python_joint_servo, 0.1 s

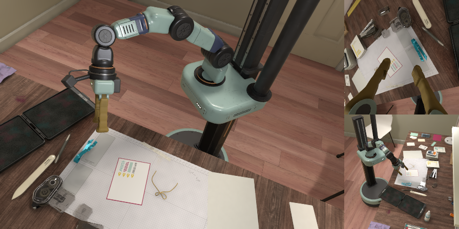R joints 0 44 53 29 69 1, 494 99 129, 25 45 -86, -9 -87 -48, 54. Torso joints 573. Camera 589 541 700, -38 -52 -76, -88 46 12
arm.servo_j([0.006, 0.773, 0.932, 0.504, 1.201, 0.018])
arm.gripper.move(0.054)
torso.move(0.573)

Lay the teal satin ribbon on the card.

arm.servo_j([-0.006, 0.887, 0.830, 0.390, 1.038, -0.163])
